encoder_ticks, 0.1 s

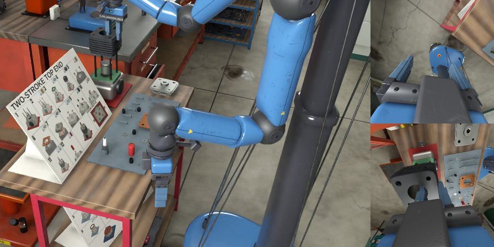R joints 18 35 77 0 -112 83, 600 -387 1073, 0 0 -100, -98 19 0, 31. L joints 26 -7 120 0 -113 -16, 349 346 990, 0 0 -100, 17 -99 0, 94. Torso joints 825. Base. Camera 309 1145 1775, -1 -81 -58, -100 -4 8
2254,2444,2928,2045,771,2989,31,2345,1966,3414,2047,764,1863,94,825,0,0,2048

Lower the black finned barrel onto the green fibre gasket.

2254,2436,2932,2046,784,2991,0,2348,1964,3415,2048,764,1861,94,825,0,0,2048
